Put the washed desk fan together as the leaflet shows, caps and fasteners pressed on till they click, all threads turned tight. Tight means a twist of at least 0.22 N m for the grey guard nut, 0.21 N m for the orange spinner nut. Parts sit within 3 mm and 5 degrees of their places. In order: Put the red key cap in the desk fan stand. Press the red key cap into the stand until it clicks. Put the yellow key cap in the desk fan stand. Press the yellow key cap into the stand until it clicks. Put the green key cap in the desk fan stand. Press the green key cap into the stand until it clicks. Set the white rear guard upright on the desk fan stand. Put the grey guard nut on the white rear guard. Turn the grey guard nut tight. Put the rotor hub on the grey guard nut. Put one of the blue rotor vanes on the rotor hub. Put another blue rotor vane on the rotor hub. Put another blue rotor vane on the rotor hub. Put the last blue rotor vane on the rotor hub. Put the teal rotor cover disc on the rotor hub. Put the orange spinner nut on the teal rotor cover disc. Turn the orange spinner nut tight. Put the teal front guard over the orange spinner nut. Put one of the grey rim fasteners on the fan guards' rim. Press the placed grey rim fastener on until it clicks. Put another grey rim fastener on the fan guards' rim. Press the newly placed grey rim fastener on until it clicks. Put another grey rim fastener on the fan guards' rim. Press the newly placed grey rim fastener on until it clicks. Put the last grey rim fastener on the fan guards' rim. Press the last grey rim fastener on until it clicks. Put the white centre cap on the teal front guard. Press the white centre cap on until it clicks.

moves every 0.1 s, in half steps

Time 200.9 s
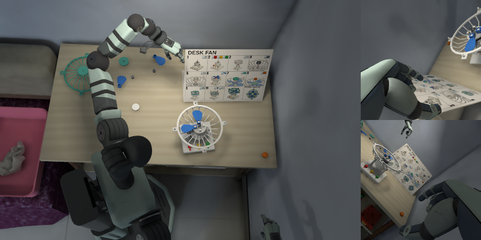C569 R598815272498592539496461592035t512507604i513572605m506537562r491534555e539785203 L513819451523597495409524533032t512490605i513427606m505463562r492466555e434793428

L451550592512440519500t500491500i500503499
L453554588509440520500t500498500i500507500
L455558588508440521500t500498500i500510500
L459562585505440522500t501501500i500504500
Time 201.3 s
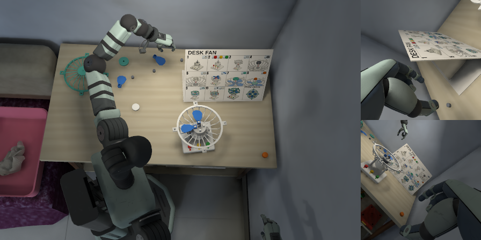C569 R598815272498592539496461592035t512507604i513572605m506537562r491534555e539785203 L503831471508599507401508491023t512484605i513435605m505463562r492466555e430799427

L462566585502440523500t501491498i501508499m500500499
L465570584501438522500t501500500i500501500m499500500
L467576583498440522500t500499500i500504500m500500501
L468584582496442521500t500491498i500511498m500500499r500500499
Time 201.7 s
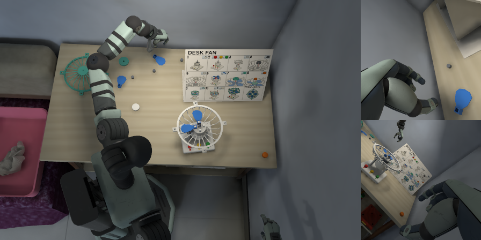C569 R598815272498592539496461592035t512507604i513572605m506537562r491534555e539785203 L495847488489599505414492450018t513482604i513438605m505463563r492466555e433798428

L473590578496444518500t499500500i499500500m501500500r500500501
L481594566495450516500t500496500i500503500r500500501
L490594550494456513500t500505501i500496501m500500501
L498582529495466509500
